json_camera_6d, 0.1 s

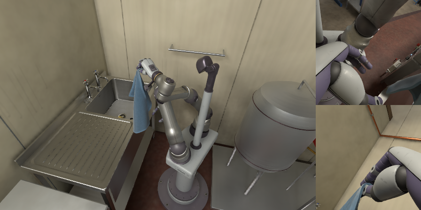R -110 -216 1044, -51 -7 85, -27 -93 -24, 0, tips 16 43 138, 23 56 138, 5 55 138, -12 53 134. L -5 91 1338, -68 73 9, -67 -67 33, 63, tips 17 -12 137, 26 -91 138, 5 -91 138, -15 -92 134. Camera 1953, 1 -77 -64
{"right": {"position": [-0.110, -0.216, 1.044], "rotation": [-0.815, 0.355, -0.459, -0.269, -0.932, -0.243], "gripper": 0.000, "thumb": [0.016, 0.043, 0.138], "index": [0.023, 0.056, 0.138], "middle": [0.005, 0.055, 0.138], "ring": [-0.012, 0.053, 0.134]}, "left": {"position": [-0.005, 0.091, 1.338], "rotation": [-0.296, -0.165, -0.941, -0.671, -0.666, 0.327], "gripper": 0.063, "thumb": [0.017, -0.012, 0.137], "index": [0.026, -0.091, 0.138], "middle": [0.005, -0.091, 0.138], "ring": [-0.015, -0.092, 0.134]}}

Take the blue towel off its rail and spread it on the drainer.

{"right": {"position": [-0.110, -0.216, 1.044], "rotation": [-0.815, 0.354, -0.459, -0.269, -0.932, -0.243], "gripper": 0.000, "thumb": [0.020, 0.076, 0.123], "index": [0.021, 0.036, 0.129], "middle": [0.005, 0.046, 0.133], "ring": [-0.012, 0.054, 0.134]}, "left": {"position": [-0.021, 0.098, 1.338], "rotation": [-0.308, -0.218, -0.926, -0.676, -0.635, 0.374], "gripper": 0.063, "thumb": [0.017, -0.011, 0.137], "index": [0.026, -0.091, 0.138], "middle": [0.005, -0.091, 0.138], "ring": [-0.015, -0.092, 0.134]}}
